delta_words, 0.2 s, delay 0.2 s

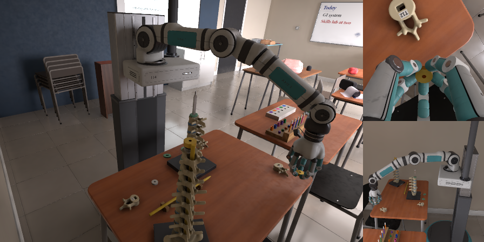R 477 509 642, 0 100 0, 58 0 -81, 23, tips 0 -18 146, 18 -6 146, 12 16 146, -12 16 146, -17 -5 146. Base. Camera 574, 2 44 90, 100 -5 0

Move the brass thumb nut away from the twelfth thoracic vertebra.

R left 49 down 14 near 15 close 15t500508496i490504495m494492495r507490494l510503495 B500500500
